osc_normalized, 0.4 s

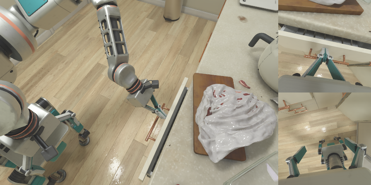R 492 46 223, 0 0 -100, 0 -100 0, 144. L 724 346 80, 70 0 -71, 0 -100 1, 0. Camera 770 55 729, -25 46 -85, 89 46 -1

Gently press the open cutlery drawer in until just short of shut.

[0.000, 0.000, 0.000, 0.000, 0.000, 0.000, -1.00, 0.176, 0.001, 0.004, 0.000, 0.000, 0.000, 1.00]
